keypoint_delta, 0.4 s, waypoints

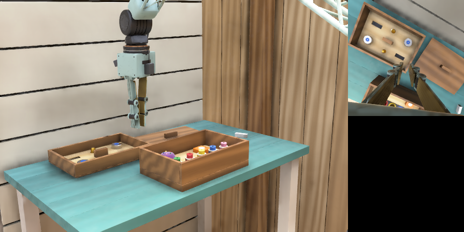R -135 354 1366, -2 100 1, 49 0 87, 24. Base. Camera 484, -1 24 97, 100 2 0

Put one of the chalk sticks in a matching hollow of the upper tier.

R649481501512501495497501502 B500500500
